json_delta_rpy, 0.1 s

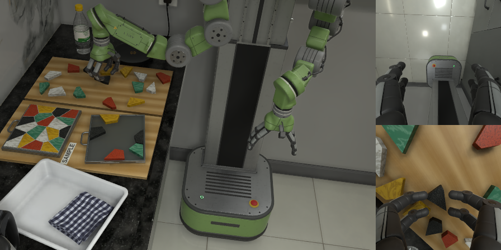R 107 -575 40, 0 0 -100, 86 -52 0, 36, tips 18 -26 131, 18 26 131, -18 26 131, -18 -26 131. L 380 77 26, 0 0 -100, 0 -100 0, 126, tips 18 74 147, 18 -74 147, -18 -74 147, -18 74 147. Base. Camera 1406 -172 978, -75 -3 -66, -10 99 7

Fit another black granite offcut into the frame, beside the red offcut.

{"right": {"position": {"x": -0.1, "y": 0.2, "z": -4.4}}}
